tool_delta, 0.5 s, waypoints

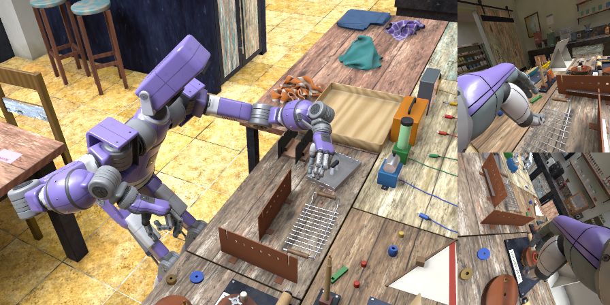R -246 910 866, 15 95 -28, 98 -11 17, 42, tips 15 18 125, 24 75 126, 6 75 125, -10 40 66. L 208 965 1160, -32 83 -46, -23 40 89, 43, tips 15 -18 125, 24 -76 126, 7 -76 126, -10 -40 66. Base. Camera 1153, -5 60 80, 100 8 0

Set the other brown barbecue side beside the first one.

R500500500500500500501t500499500i501500499m500500500r500500500 L644375608469469557501t500500500m500500500r500500500 B500500500
